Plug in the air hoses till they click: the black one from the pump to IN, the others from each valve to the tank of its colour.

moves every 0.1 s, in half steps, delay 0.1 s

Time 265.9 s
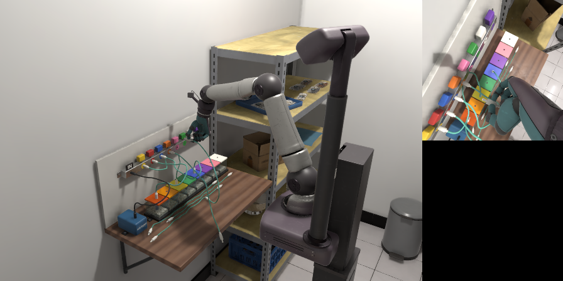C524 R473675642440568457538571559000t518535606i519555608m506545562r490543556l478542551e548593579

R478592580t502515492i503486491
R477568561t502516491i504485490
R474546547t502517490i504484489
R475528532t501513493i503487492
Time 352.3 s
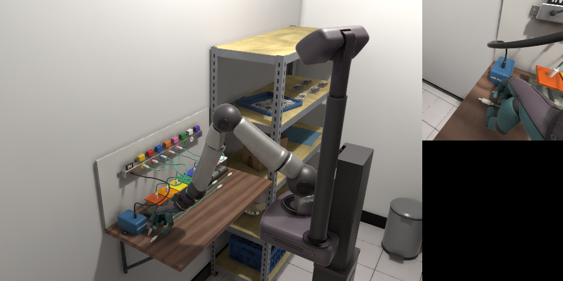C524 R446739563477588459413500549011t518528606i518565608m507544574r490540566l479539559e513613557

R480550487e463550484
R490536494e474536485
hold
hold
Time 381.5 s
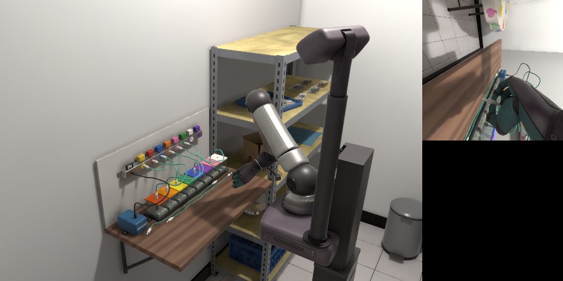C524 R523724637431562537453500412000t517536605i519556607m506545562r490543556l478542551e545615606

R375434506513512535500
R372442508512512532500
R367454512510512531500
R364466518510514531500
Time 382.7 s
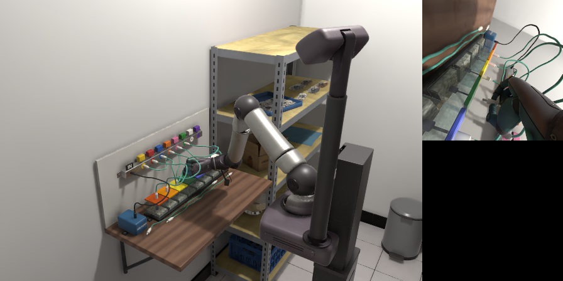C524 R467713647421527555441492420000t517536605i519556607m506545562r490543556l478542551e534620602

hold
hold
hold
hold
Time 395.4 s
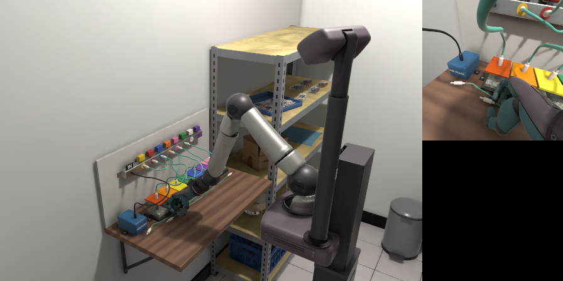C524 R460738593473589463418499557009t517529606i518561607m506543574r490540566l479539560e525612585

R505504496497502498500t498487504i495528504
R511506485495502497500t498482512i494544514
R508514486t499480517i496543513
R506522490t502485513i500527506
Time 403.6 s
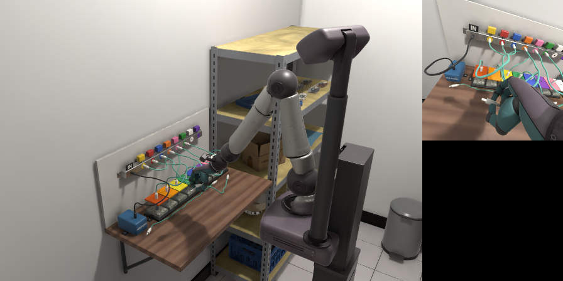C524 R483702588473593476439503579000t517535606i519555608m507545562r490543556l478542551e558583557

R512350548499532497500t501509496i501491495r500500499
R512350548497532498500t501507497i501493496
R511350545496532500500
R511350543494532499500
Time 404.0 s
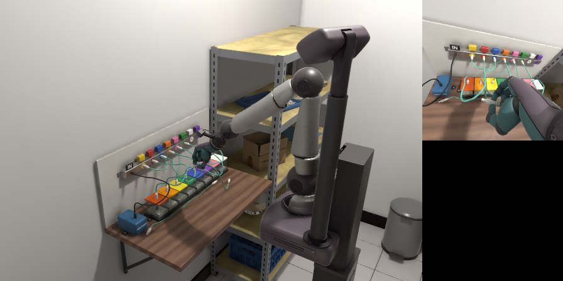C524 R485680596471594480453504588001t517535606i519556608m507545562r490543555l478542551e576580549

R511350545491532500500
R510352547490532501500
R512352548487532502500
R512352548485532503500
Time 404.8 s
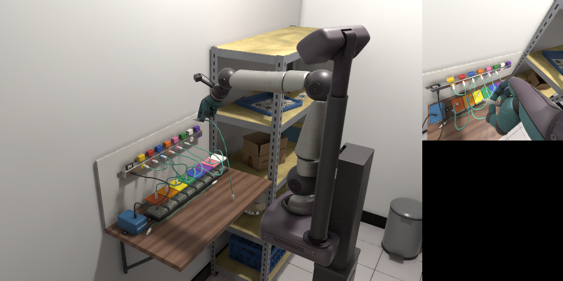C524 R487635610462590480486516598001t517535606i519556608m507545562r490543555l478542551e585580541

R512370564475532504500
R514396581473532503500t502508496i502492495
R513458592470532504500t502510495i502490494
R512528594469532503500t502512494i503489493
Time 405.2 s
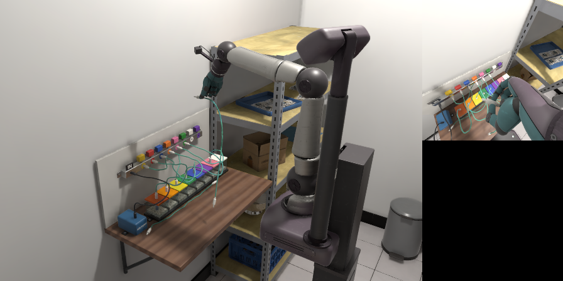C524 R488615620457587475502529596001t518535606i519556608m507545562r490543555l478542551e579580547

R510590584467532502500t501513493i502488492
R509624574464532503500t501508496i502492495
R507638568464532503500t501507497i502493496e462516568
R506642567462532502500
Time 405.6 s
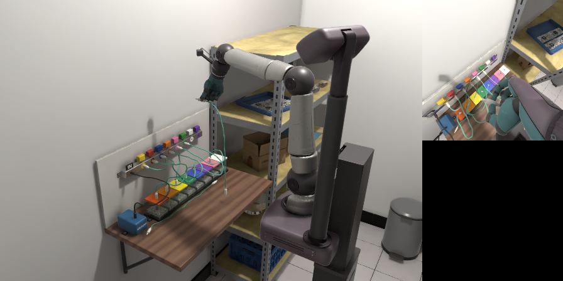C524 R489627632451581467517545588001t517535606i520556608m507545562r490543555l478542551e571581557

R507640570462532499500i500493496
R505638574462532499500
R503636580463530497500
R500632585465528497500
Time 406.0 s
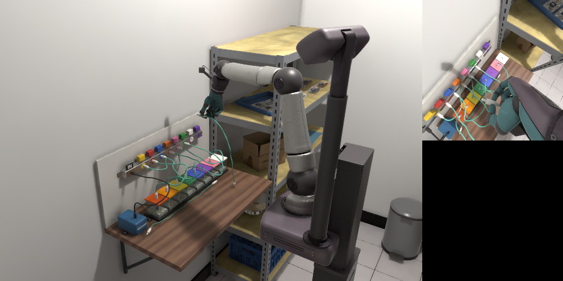C524 R489648643445574460530562573001t517535606i519556608m507545562r490543555l478542551e565584569

R499626591473520499500
R496620597
R495616603
R494614604
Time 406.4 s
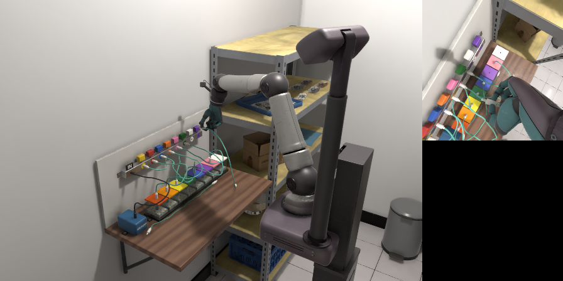C524 R488667657442568456538571560001t517535606i519556608m507545562r490543555l478542551e557593585

R491612605500502500500t502508496i502492495
R489610606t502510495i502490494
R486598595t502512494i503489493
R486582579t502514493i503487492
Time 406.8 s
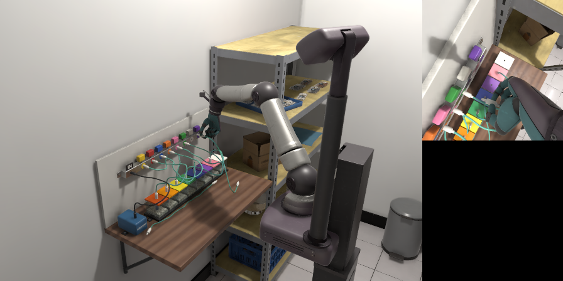C524 R486684673442568456538571559001t518535606i519556607m507545562r490543555l478542551e551606600

R480558560t502515491i503486491
R477538545t502516491
R477522528t501511494i502489494
Rt500507497i501493496
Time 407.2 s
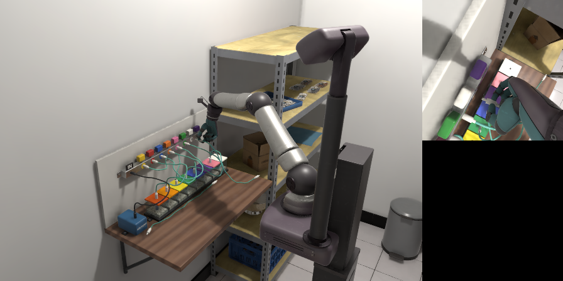C524 R483693683442568456538571559000t518535606i519556607m507545562r490543555l478542551e547619610

Rt501507497
hold
hold
hold
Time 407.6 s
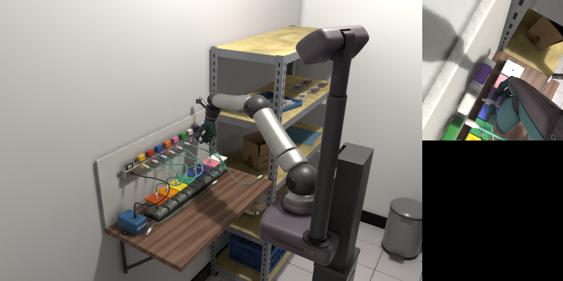C524 R481694684441568456538571559001t518535606i519556608m507545562r490543555l478542551e545622612

hold
hold
R500496496
hold
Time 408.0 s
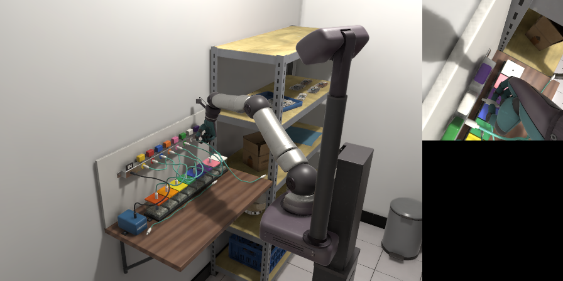C524 R481694684441568456538571559001t518535606i519556608m507545562r490543555l478542551e545622612

hold
hold
hold
hold
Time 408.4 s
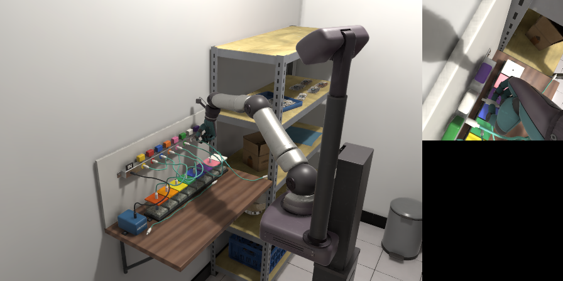C524 R481694684441568456538571559001t518535606i519556608m507545562r490543555l478542551e545622612

hold
R499498497503506502500
R497498496504514505500
R496498495506520506500
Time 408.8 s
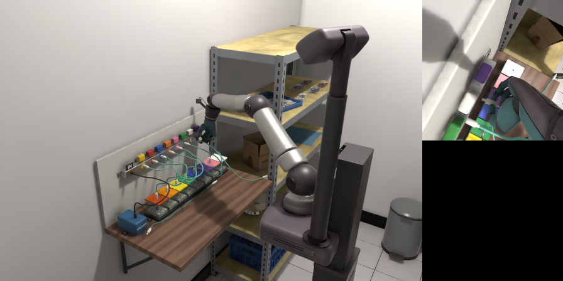C524 R481694684441568457539571559001t518535606i519556608m507545562r490543555l478542551e545622611

R496498495505522507500
R495498497504518505500
R493498501
R494498503
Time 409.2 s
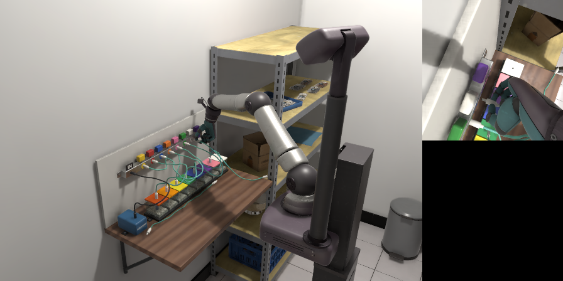C524 R480694684434567466542570557001t518535606i519556608m507545562r490543555l478542551e545618609

R493498505
R493498505
R493498505
R491498504
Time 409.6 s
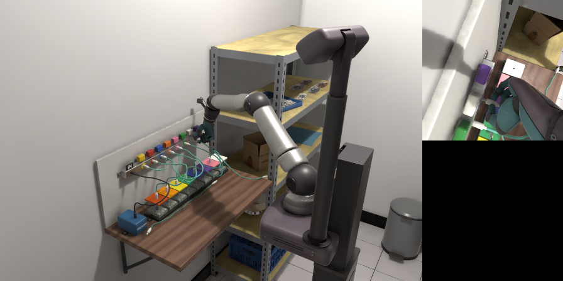C524 R478694685434567467543570556001t518535606i519556608m507545562r490543555l478542551e545619609

R491498504t501508496
R491498504t502510495i502491495
Rt502511494i502489494
Rt503513493i503487492
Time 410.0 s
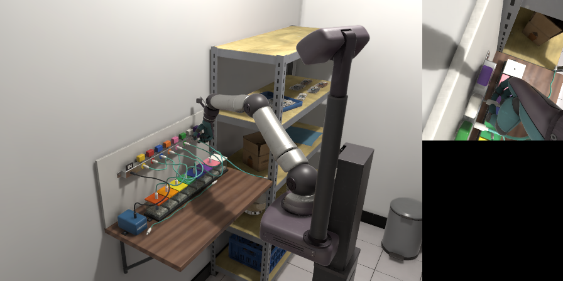C524 R478694686434567467544570556001t517535606i519556608m507545562r490543555l478542551e544620610

Rt503515492i503486491
Rt503516491i503485490
hold
hold
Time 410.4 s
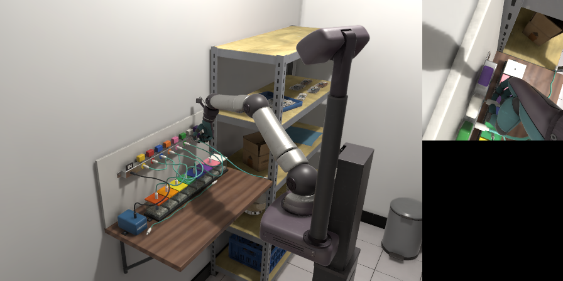C524 R477694686434567467543570556000t517535606i519556607m507545562r490543555l478542551e544621610

hold
hold
R497498496502508501500
R496498495502516501500t504519488i503482487
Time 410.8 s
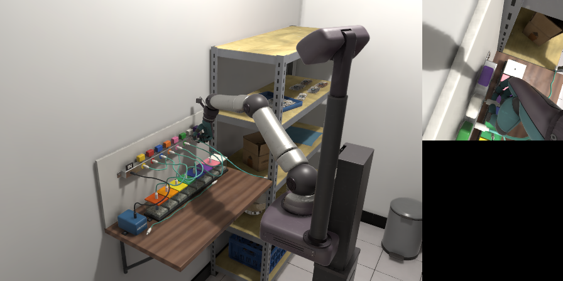C524 R477694686434567467544570556000t517535606i519556608m507545562r490543555l478542551e544621610

R492496498502516501500t504520488
R487494502t504521487i504480486
R483494506
R481492510
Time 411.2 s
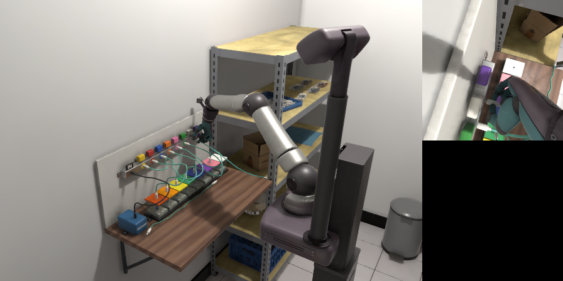C524 R477694686432567472547570553000t516536606i519556608m507545562r490543555l478542551e543619608

R477492512
R475490511
R479492509
hold
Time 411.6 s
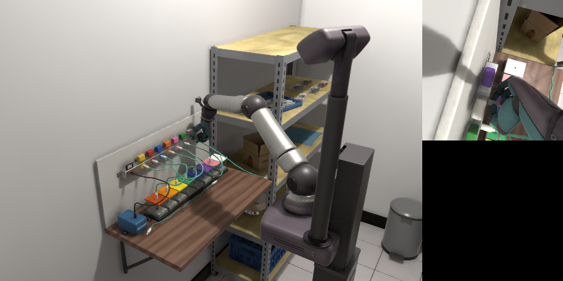C524 R475694687432568472548570553000t514536605i519556608m507545562r490543555l478542551e542622609

hold
hold
hold
hold
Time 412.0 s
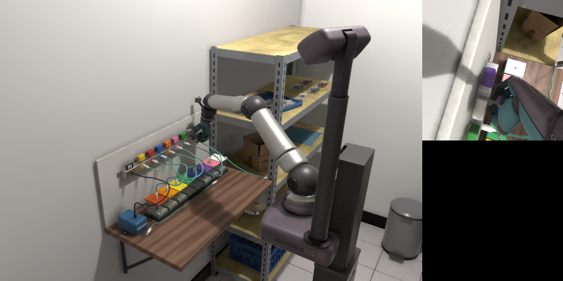C524 R475694687432568472548570553000t513537605i518556608m507545562r490543555l478542551e541622609

R496490500
R503490495
R504490493
R504492493
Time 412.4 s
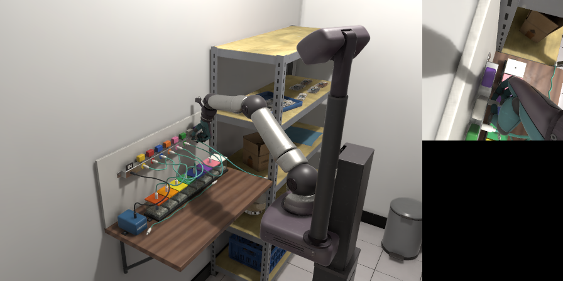C524 R475694687432568473548570553000t514537605i518556608m507545562r490543555l478542551e542621609

hold
hold
hold
hold
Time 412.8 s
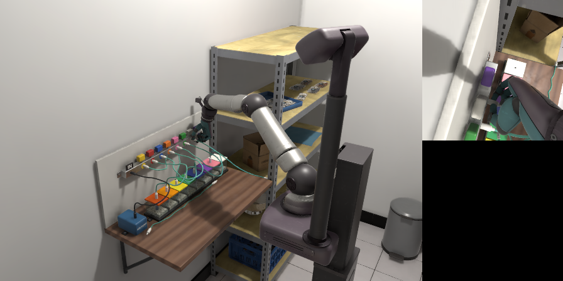C524 R475694687432567472548570553000t515537606i518556608m507545562r490543555l478542551e542620608

hold
Rt502510494i502489493
Rt500499500i500499500
Rt500498500i500502500
Rt500495501i500503499
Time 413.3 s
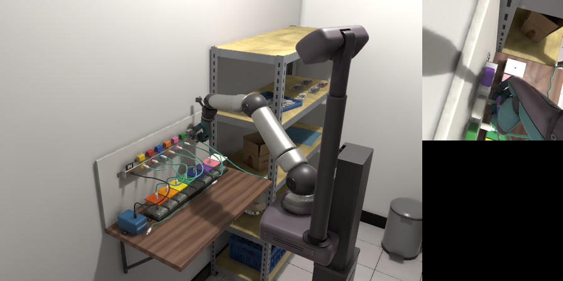C524 R475693687431567472547570553000t515537606i518558610m507545562r490543555l478542551e542620608

Rt501493501i500505498m500499503r500499502l500499501
Rt502496500m500499506r500498506l501497503
Ri500503498r500499504l501497504
Ri500500499m500500506r500498504l501499505
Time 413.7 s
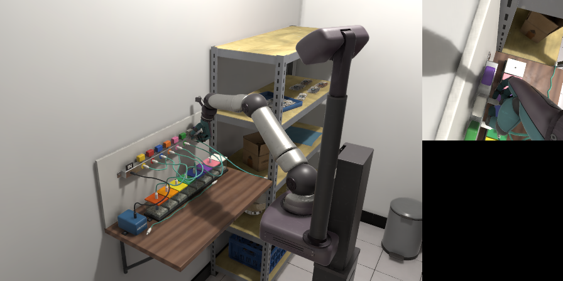C524 R475693687431567472547570553009t516531606i518564608m507544567r490541559l478540553e542620608

Rt501500500i500499500m500500506r500499505l500500503
Rm500499505l500500502
R507498495500496500500r500501503l500500502
R515500490498490499500r500500502
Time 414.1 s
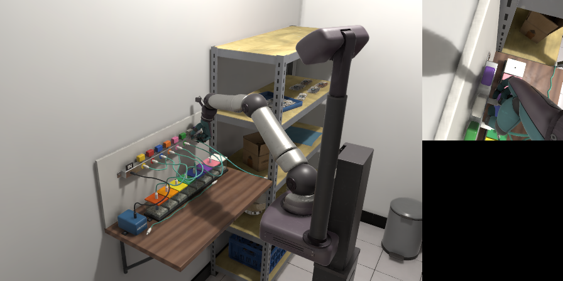C524 R475693687431567472547570553008t517531606i518563607m507543573r490540564l478539557e542620608

R524502486498484499500l500500502
R529504484498480499500
R526502487498480499500l501500501
R518502489
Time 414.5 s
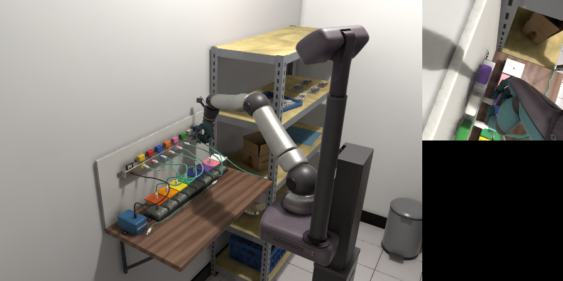C524 R479693685434567467543570556008t517531606i518563607m507543574r490540566l478539559e544619609

hold
R505498496
hold
hold
hold
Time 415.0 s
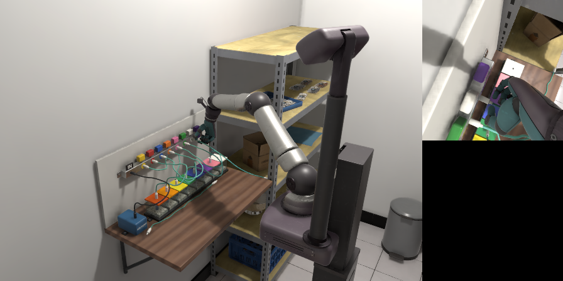C524 R480694684436567463541570558008t517531606i518563607m507543574r490540566l479539559e545618609

R510488503t499493500i499506500
R519478506t498482505i497518504
R533466507t498482512i497524516
R547460501t499481516i499516515
R565460486
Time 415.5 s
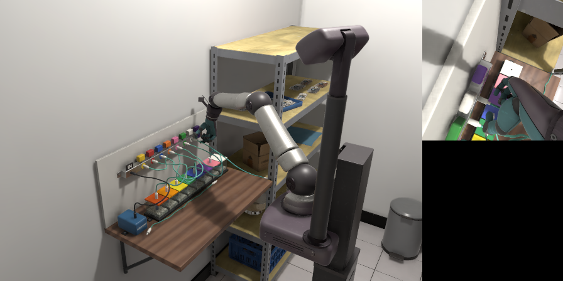C524 R482691685436567463541570558031t516516612i515580615m507543574r490540566l479539559e547617609

R578464471503502499500i500502502
R581470458515504502500e554414441
R575476453530510503500e553402417
R563484453546514503500
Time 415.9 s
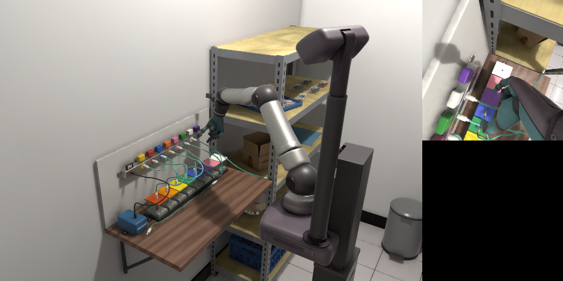C524 R492686682436568465541570559046t516505624i515589624m507543574r490540566l479539559e553609604

R552488456561518502500
R546490459568518501500
R544492458573516500500
R547492457574510498500
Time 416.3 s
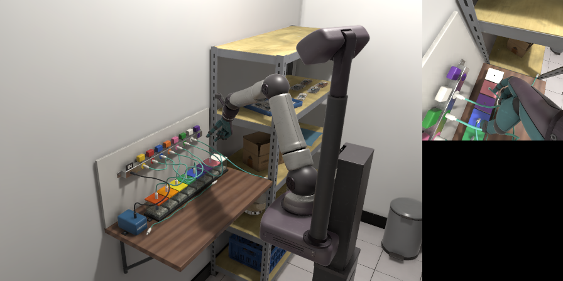C524 R501684677433573490546552572047t516505623i515589624m507543574r490540566l479539559e558594588

R549492454575504494500
R554490452572492490500
R557488452570482486500
R563488453563468482500e468492438
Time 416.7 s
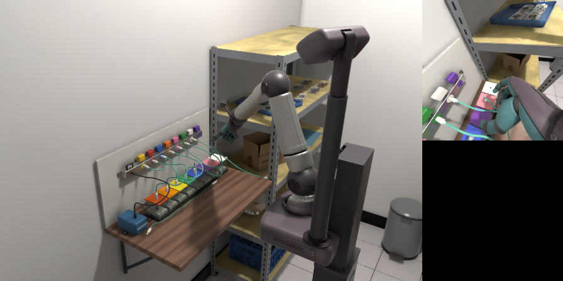C524 R508684672435573520549521584047t516505623i515589624m507543574r490540566l479539559e554588572

R568492456553458475500e495492468
R570498461541450468500
R569506467529446464500
R568514474521444459500
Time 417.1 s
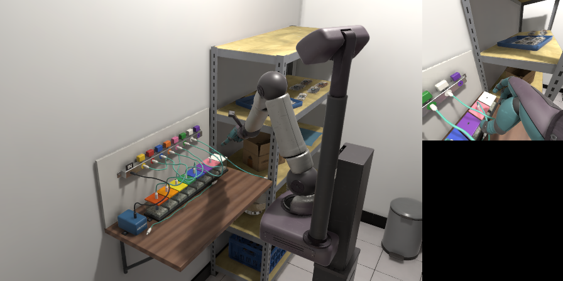C524 R518683666438573530533489594047t516505623i515589624m507543574r490540566l479539559e552587564

R565524479512444454500
R561534489503446449500
R558548498496450445500
R556568515486456444500
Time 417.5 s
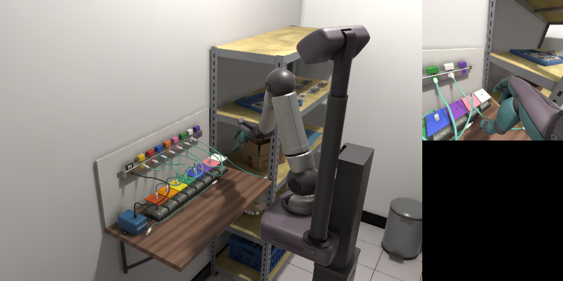C524 R528686663449583521501476597047t516505623i515589624m507543574r490540566l479539559e559585567

R554586526478464444500e482530573
R550602533471476458500
R546610533469486473500
R536608525476494486500
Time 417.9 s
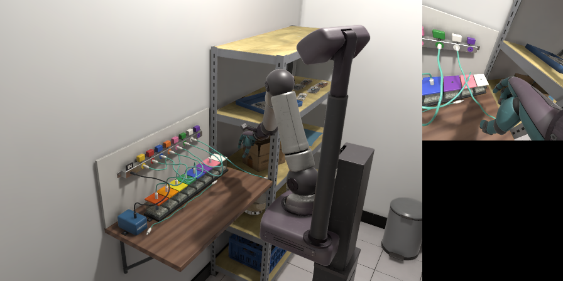C524 R536698665471596504475488596047t516504623i515589624m507543574r490540566l479539559e558589577

R527602517
R517596510
R510592503
R508590502
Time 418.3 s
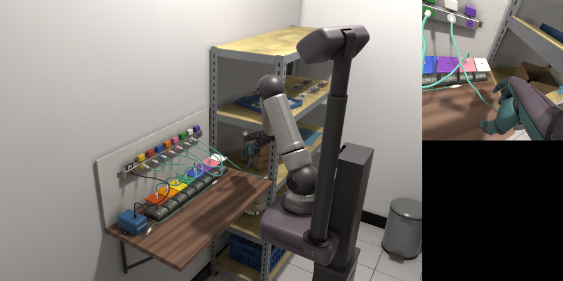C524 R541714668477597493472500596047t516505623i515589624m507543574r490540566l479539559e553597591

R505588503
R503580502
R503568502
R503546499
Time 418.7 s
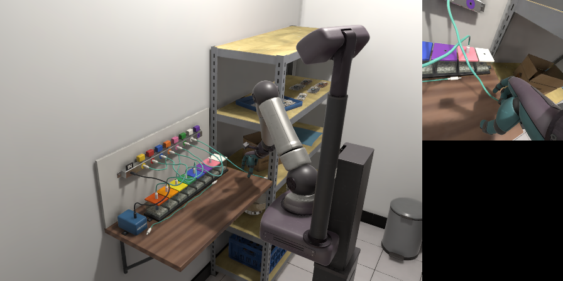C524 R542728669477597493472500596047t516505623i515589624m507543574r490540566l479539559e550605600

hold
R501510498
hold
hold
